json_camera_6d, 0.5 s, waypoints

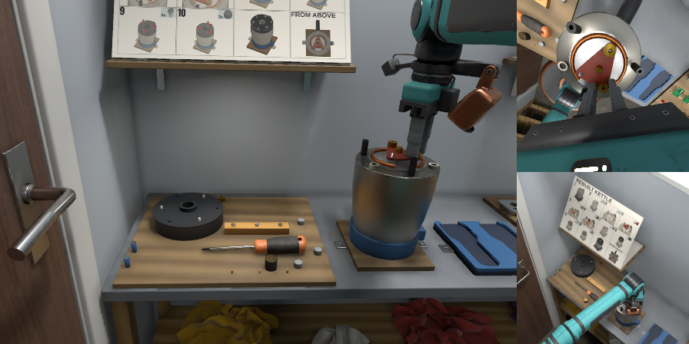R 286 -42 671, -3 92 40, 69 -27 67, 23. Base. Camera 451, 3 -91 -41
{"arm": {"position": [0.286, -0.042, 0.671], "rotation": [-0.722, -0.297, 0.625, 0.691, -0.272, 0.669], "gripper": 0.023}, "base": [0.000, 0.000, 0.000]}

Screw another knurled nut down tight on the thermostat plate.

{"arm": {"position": [0.287, -0.042, 0.671], "rotation": [-0.883, 0.170, -0.437, -0.468, -0.372, 0.802], "gripper": 0.023}, "base": [0.000, 0.000, 0.000]}
